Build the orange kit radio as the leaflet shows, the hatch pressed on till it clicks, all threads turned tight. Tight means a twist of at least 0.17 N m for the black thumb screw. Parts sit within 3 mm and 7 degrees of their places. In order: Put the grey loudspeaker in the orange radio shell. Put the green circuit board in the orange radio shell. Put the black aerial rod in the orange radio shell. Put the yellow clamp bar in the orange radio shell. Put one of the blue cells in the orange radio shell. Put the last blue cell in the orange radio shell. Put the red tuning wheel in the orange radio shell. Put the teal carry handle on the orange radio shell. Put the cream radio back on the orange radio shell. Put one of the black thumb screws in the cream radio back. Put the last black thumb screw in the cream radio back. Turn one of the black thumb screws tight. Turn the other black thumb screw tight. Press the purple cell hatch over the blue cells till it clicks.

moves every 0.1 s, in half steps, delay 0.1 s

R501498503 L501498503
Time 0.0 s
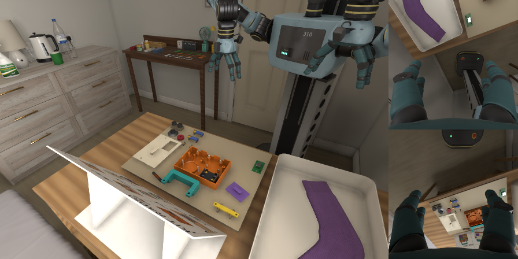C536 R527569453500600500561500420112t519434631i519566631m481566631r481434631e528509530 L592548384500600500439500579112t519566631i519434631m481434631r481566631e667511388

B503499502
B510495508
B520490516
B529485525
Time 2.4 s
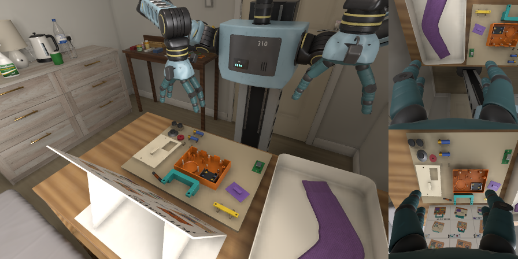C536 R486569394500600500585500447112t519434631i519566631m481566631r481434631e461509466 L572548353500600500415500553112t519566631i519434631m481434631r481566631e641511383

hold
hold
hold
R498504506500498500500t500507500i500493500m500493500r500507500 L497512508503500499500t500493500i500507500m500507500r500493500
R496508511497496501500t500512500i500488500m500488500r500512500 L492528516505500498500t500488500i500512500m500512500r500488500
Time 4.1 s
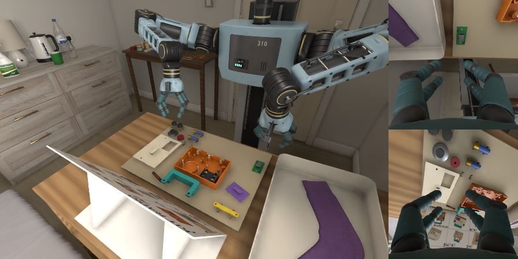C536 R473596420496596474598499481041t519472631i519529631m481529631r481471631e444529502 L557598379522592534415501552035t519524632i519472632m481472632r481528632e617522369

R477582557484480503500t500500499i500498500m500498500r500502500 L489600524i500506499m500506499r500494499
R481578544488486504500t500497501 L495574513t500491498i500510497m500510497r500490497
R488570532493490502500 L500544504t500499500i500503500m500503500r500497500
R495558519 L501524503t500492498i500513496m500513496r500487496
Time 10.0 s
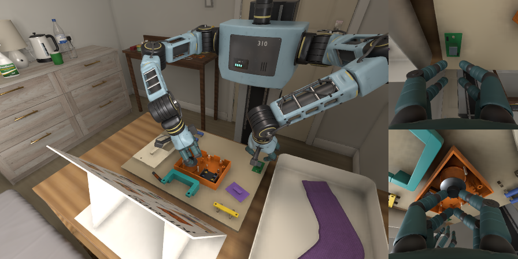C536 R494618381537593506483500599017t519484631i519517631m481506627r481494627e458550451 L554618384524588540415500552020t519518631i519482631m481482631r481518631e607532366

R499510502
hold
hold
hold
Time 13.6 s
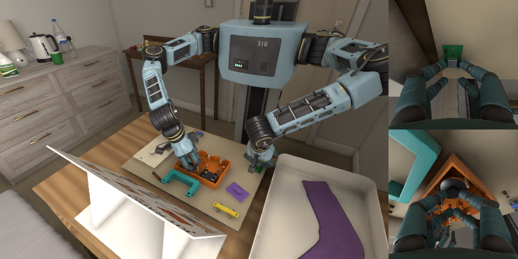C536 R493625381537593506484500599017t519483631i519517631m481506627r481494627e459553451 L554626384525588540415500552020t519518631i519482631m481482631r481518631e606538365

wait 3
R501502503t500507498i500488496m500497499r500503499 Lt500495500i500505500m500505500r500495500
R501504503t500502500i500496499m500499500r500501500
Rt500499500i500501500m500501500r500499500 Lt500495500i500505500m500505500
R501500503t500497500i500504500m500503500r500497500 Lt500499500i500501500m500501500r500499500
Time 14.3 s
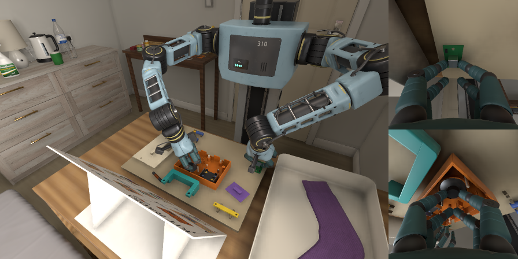C536 R493625381537593506484500599018t519483631i519517631m481507627r481493627e459553451 L554626384525588540415500552014t519515631i519484631m481485631r481515631e606538365

R501488503t500495500i500505500m500505500r500495500 Lt500496498i500507497m500505498r500494498
R501470503 Lt500492496i500513494m500511495r500489495
R499440502t500498500i500502500m500507502r500493502 Lt500490495i500517492m500514493r500486493
R493422502501504503500m500509503r500491503 Li500515493m500511495r500490495
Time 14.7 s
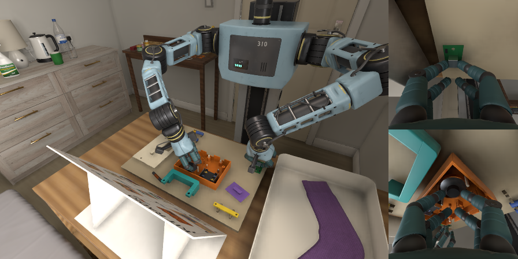C536 R493623381537593506484500599027t519478631i519522631m481511627r481489627e458553451 L554626384525588540415500552011t519514631i519486631m481490629r481510629e606538365

R477426500500518506500m500509503r500491503 Lt500490497i500516494r500492497
R456444497500534513500m500507502r500493502 L501496503t500490497
R424468493501556522500 L501484503
R397486490504576529500 L499468502
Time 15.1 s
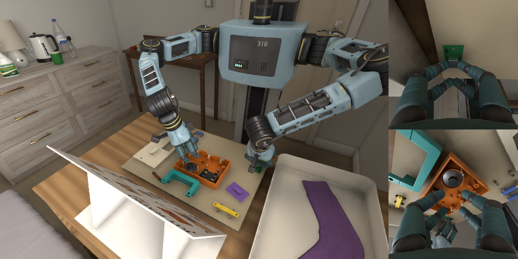C536 R490613381534594503491500600028t519478631i519522631m481520630r481480630e456547453 L554626384525588540415500552011t519513631i519486631m481494628r481506628e606538365

R373496485508592535500m500502500r500498500 L497448501500502500500
R361500483511602538500 L493440502500510500500
R365500484515598535500 L477450498500528500500
R377500486516586532500 L457470495500550500500
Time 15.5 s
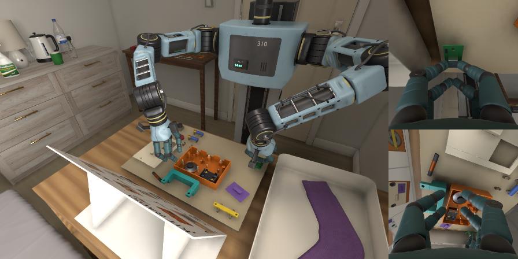C536 R472611378517598495536498593028t519478631i519522631m481522631r481478631e454542456 L553620384525588539415500553011t519513631i519486631m481494628r481506628e608535365

R405500491515566523500 L431486490501578498500e387504518
R434500493511546517500 L409496488500602500500e359512531
R463500497507528509500 L392498486500622500500e344516547
L381498486500632500500e347516563
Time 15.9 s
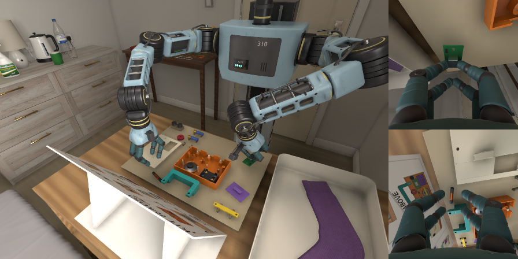C536 R455612376502600499570499571028t519478631i519522631m481523631r481477631e457542452 L545616381538588528440500580011t519513631i519486631m481494628r481506628e594535367

L380498485500636500500
R499498502499500502500 L381498486500634500500
L394498486500620500500
L412498489499600502500
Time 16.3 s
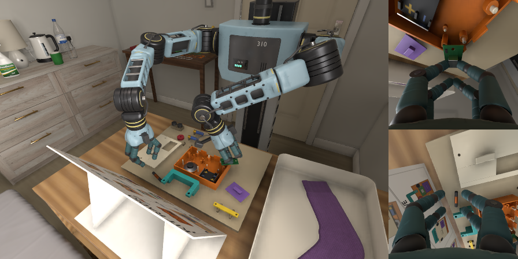C536 R452612376500600501574499567028t519478631i519522631m481523631r481477631e458542451 L526616378547588497507500600010t519513631i519486631m481494628r481506628e571538377

R504498501 L441500491499570502500
L464504493499544502500
L484512496e484504513
L494520498
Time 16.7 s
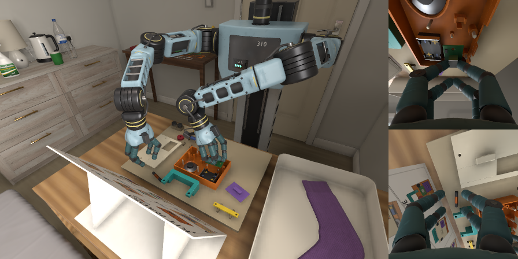C536 R452612376500600500574500567028t519478631i519522631m481523631r481477631e458542451 L514616376541588477550499587010t519513631i519486631m481494628r481506628e563539383

L500520500
L502514501
L502508501
L502504501
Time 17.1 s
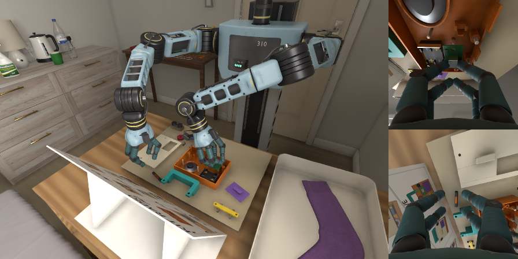C536 R452612376500600500574500567028t519478631i519522631m481523631r481477631e458542451 L513619376540588475553500585010t519513631i519486631m481494628r481506628e562540385

hold
hold
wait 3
L506500500
R504496500
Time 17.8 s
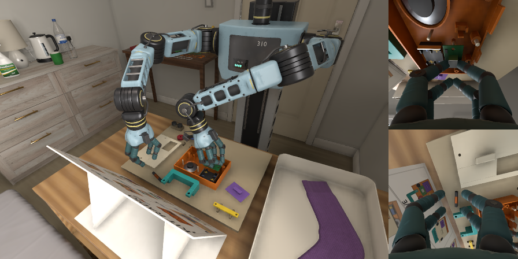C536 R452612376500600500574500567028t519478631i519522631m481523631r481477631e458542451 L513620376540588475553500585010t519513631i519486631m481494628r481506628e562541385

hold
hold
hold
hold
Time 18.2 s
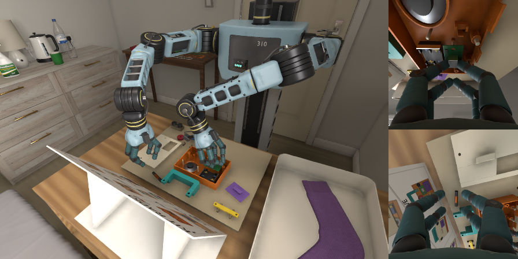C536 R453611376500600500574500567028t519478631i519522631m481523631r481477631e458542451 L514620376540588475553500585010t519513631i519486631m481494628r481506628e562541384

Rt500497501i500502501m500502501r500498501
Rt500487503i500513503m500513503r500487503
Rt500472503i500528503m500528503r500472503
Rt500464500i500537500m500537500r500463500
Rt500469497i500533497m500532498r500468498
hold
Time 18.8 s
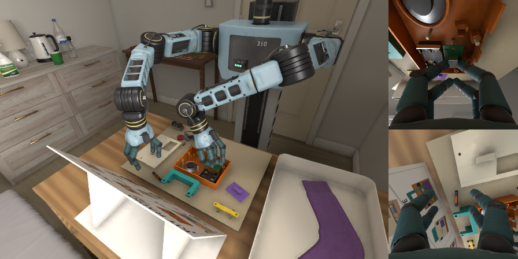C536 R453611376500600500574500567077t519452635i519545635m481546634r481454634e458542451 L514620376540588475553500585010t519513631i519486631m481494628r481506628e562541384

hold
Rt500498499
Rm500502499r500498499 Lm500507497r500493497
R501500503t500512500i500489500m500489499r500511499 L502500501500502500500
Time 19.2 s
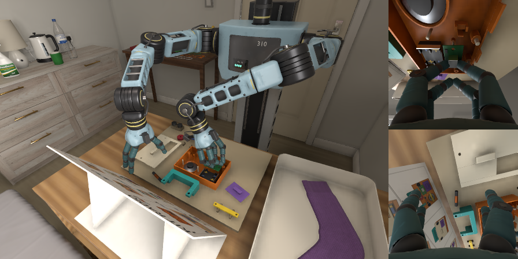C536 R453611376500600500574500567112t519434631i519566631m481565632r481435632e458542451 L514620376540588475553500585010t519513631i519486631m481494628r481506628e562541384

Ri500488500 L501504503
R501502503t500511499i500489499m500489499r500511499 L501508503500504500500
R504504501t500510499i500490499m500490499r500510499 L501512503
R504508501t500511498i500489499m500488498r500512498 L502514501
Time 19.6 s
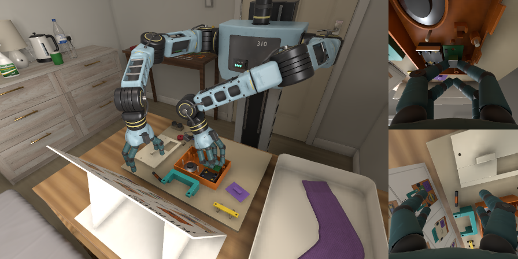C536 R452612376500600500574500567091t519447631i519554631m481554631r481446631e458542451 L513621376540588475554500584010t519513631i519486631m481494628r481506628e562541385

R504512501t500512491i500488494m500488493r500512493 L502514501
R503516503t500515485i500487488m500486487r500514487 L502510501
R503518503500502500500t500515484i500483483m500484483r500516483 L502506501
R505522504t500512488i500486485m500487486r500513486
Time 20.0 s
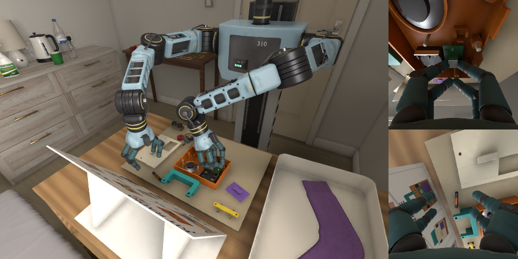C536 R453614376500600500574500567058t519464620i519539624m481538623r481462623e459543451 L513623376540588474555500584011t519513631i519486631m481494628r481506628e561542385

R505524504t500509492i500489489m500490490r500510490 Li500517492m500508496
R503526503t500508496i500492493m500491494r500509494
R504524501t500509498i500492496m500492497r500508497
R504522501t500509499i500491498m500491498r500509498
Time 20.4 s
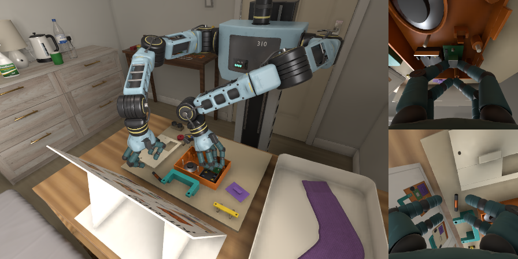C536 R453618376500600500575500566032t519477610i519525611m481524610r481476610e459544451 L513623376540588474555500584010t519513631i519486631m481494628r481506628e561543385

R504520501t500506499i500494499m500494499r500506499
R502516501i500495499m500495499r500505499
R502514501t500502499i500498499m500497499r500503499
R501510503t500503498i500495497m500495497r500505497
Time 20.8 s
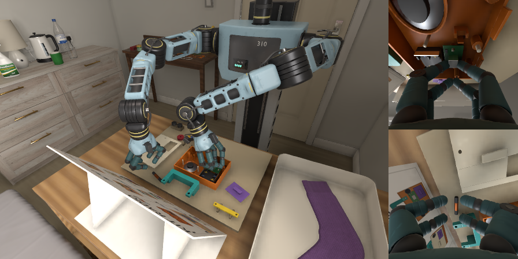C536 R453621376500600500575499566017t519484609i519518609m481517609r481483609e459546450 L513623376540588474555500584010t519513631i519486631m481494628r481506628e561543385

Rt500501499i500498499m500498499r500502499
R501504503t500499501i500499501m500500501r500500501
hold
Rm500501501r500499501
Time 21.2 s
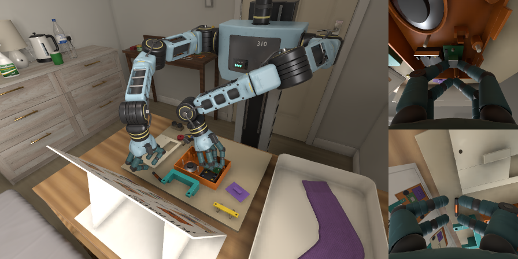C536 R453623376500600500575500566014t519485608i519515608m481515608r481485608e459547450 L513623376540588474555500584010t519513631i519486631m481494628r481506628e561543385

R504498501
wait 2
R512498496 Lt500495498i500508497m500504498r500496498
R524502487 Lt500501500i500501500m500499500r500499500
R537510482 Lt500502500i500498500m500498500r500502500
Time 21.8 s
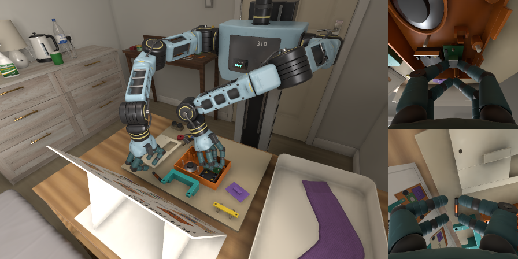C536 R453623376500600500575500567015t519485609i519516609m481516609r481484609e459547450 L513623376540588474555500584011t519513631i519486631m481494628r481506628e561543385

R543520477497500501500 L504496500t500504500i500496500m500496500r500504500
R534524483 L504480501
R521522491 L503460499i500498500m500498500
R510516497 L502436494501500503500m500496502r500506502
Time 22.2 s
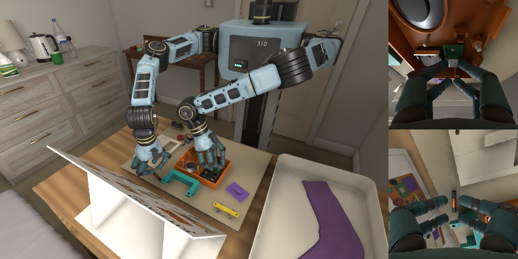C536 R458625373500600500575500567015t519485609i519516609m481516609r481484609e462549447 L513622376540588474555500584018t519517631i519483631m481490628r481509628e562542385

R504510500 L505424481502500505500m500494502r500507502
L507436452510498514500m500494502r500507502e541462470
L511460419514498525500
L515482380523498536500m500497501r500503501
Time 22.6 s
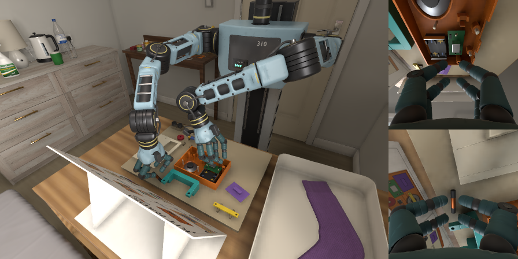C536 R459628372500600499575501567015t519485609i519516609m481516609r481484609e463550446 L513612373537590476555500584019t519518631i519482631m481485630r481515630e565536382

L516494352528498545500
L518500342529498547500
L519502351526498544500
L516502382519500535500
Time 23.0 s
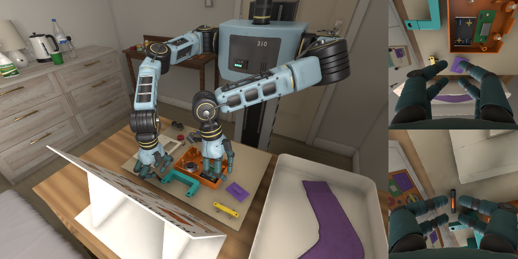C536 R459628372500600499575501567015t519485609i519516609m481516609r481484609e463550446 L515611353517598490554499584019t519518631i519482631m481483631r481517631e578537373

L512502417512500526500
L507502453507500515500
L504500478
hold
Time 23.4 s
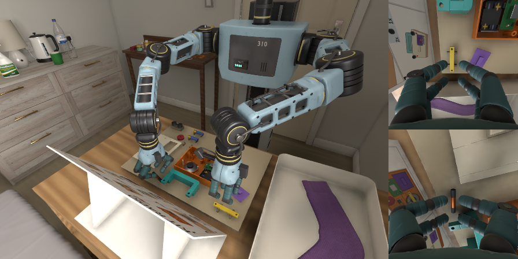C536 R460628372500600499575501567015t519485609i519516609m481516609r481484609e463550446 L516611337501600499553500585019t519518631i519482631m481483631r481518631e584542370

hold
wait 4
R500498504 L500498504
hold
hold
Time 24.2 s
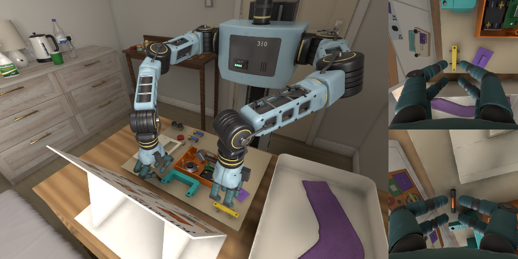C536 R459628372500600499575501567015t519485609i519516609m481516609r481484609e463550446 L516611336500600500553500585019t519518631i519482631m481483631r481518631e584542370

hold
L501498503
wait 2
Lt500502501i500497501m500497501r500503501
Lt500514504i500486504m500486504r500514504
Lt500531504i500469504m500469504r500531504
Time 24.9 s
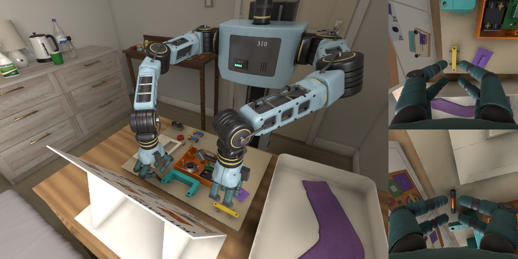C536 R459628372500600499575501567015t519485609i519516609m481516609r481484609e463550446 L516611336500600500553500585022t519519632i519481632m481481631r481519631e584542370

Lt500541500i500459500m500459500r500541500
Lt500534496i500464496m500464496r500536496
Lm500477496
Li500489497r500511497
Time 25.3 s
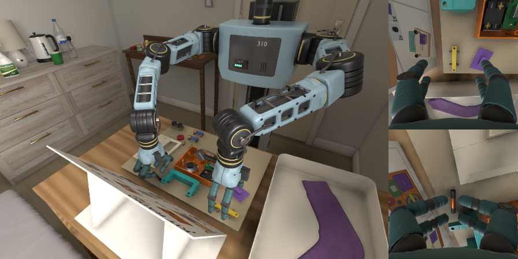C536 R459628372500600499575501567015t519485609i519516609m481516609r481484609e463550446 L516611336500600500553500585104t519562633i519441633m481441633r481559633e584542370

hold
hold
R501512503 L501500503t500488500i500512500m500512500r500488500
R500524504502500501500 L501502503i500512500m500512500
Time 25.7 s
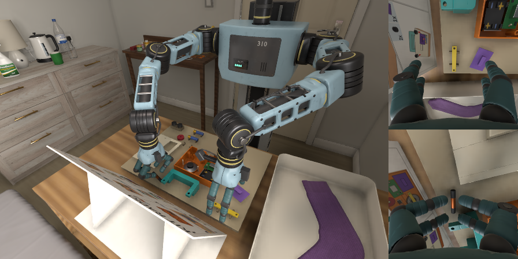C536 R459628372500600499575501567015t519485609i519516609m481516609r481484609e463550446 L516611336500600500553500585112t519565631i519434631m481434631r481566631e584542370

R500534504 L501508503t500489500i500511500m500510500r500489500e494502504
R500534504 L502512501t500489499i500510499m500509499r500490499e494504504
R501530503 L504518501t500489497i500511499m500510499r500489498e490506503
R501524503 L504524501t500488492i500511495m500510497r500489494
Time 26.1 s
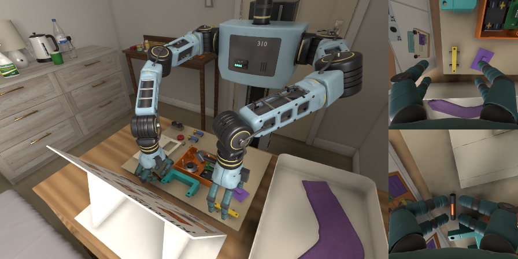C536 R459633372500600500575500567015t519485609i519516609m481516609r481484609e464553445 L516612336500600500553500585083t519549631i519449631m481449632r481551631e584542370

R501516503 L503530503t500483484i500512488m500511490r500487487
L503536503t500485484i500517482m500515484r500483483
R501506503 L501540503t500489487i500514484m500515483r500486485
L502542501t500492492i500511488m500512487r500490489
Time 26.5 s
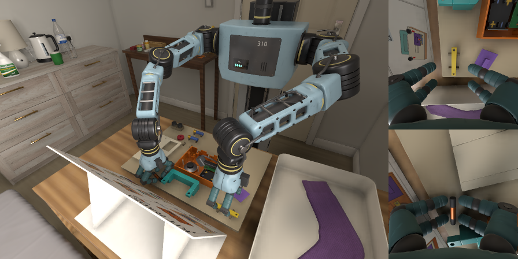C536 R459635372500600500575500567015t519485609i519516609m481516609r481484609e465554445 L516617336500600500553500585046t519529615i519467619m481464621r481533618e583544370

L500538500t500492496i500509493m500509491r500492493
L502532501t500492498i500509496m500509495r500492496
Rm500500501r500500501 L501526503i500508498m500509497
L501520503m500503499r500495500
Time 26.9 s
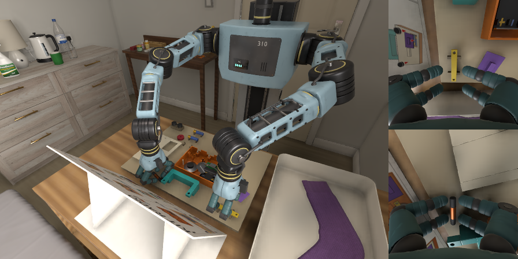C536 R459635372500600500575500567015t519485609i519516609m481516609r481484609e465554445 L516623336500600500553500584026t519520609i519478609m481477610r481522609e582548370

L501516503i500501499m500501499r500499499
L500512500t500497499i500503498m500503498r500496498
Lt500499499i500502499m500502499r500498499
Ri500500501 L500504500t500497498i500505498m500505498r500495498
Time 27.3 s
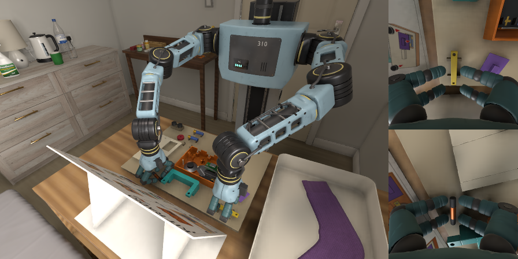C536 R459635372500600500575500567015t519485609i519516609m481516609r481484609e465554445 L516626336500600500553500585019t519517608i519482608m481480608r481519608e582550371

Lt500501501i500500501m500501501r500500501
Rt500499501
L501500503
Rm500500501
Rm500500501
Rm500500502
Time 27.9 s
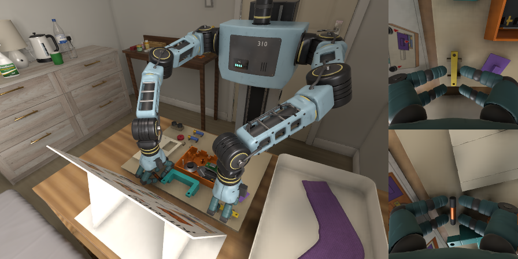C536 R459635372500600500575500567015t519485609i519516609m481516609r481484609e465554445 L516627336500600500553500585019t519518609i519483609m481482609r481518609e582550371

Rt500504501i500495501m500495501r500505501
Rt500505500
Rt500505500i500495500m500495500r500505500
Rt500505500i500495500m500495500r500505500
Rt500501500i500499500m500497500r500501500
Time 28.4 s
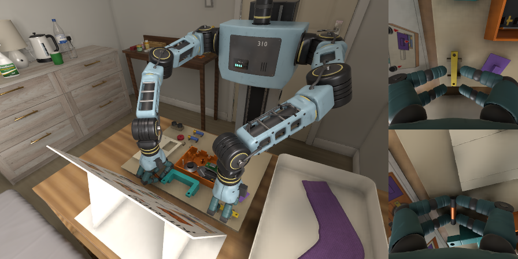C536 R459635372500600500575500567006t519489609i519512609m481511609r481488609e465554445 L516627336500600500553500585019t519518609i519483609m481482609r481518609e582550371

Rt500504496i500493495m500493495r500507495
Rt500509492i500486488m500486488r500514488
Rt500512489i500482483m500482483r500518483
R501500503t500511491i500483485m500484485r500517485
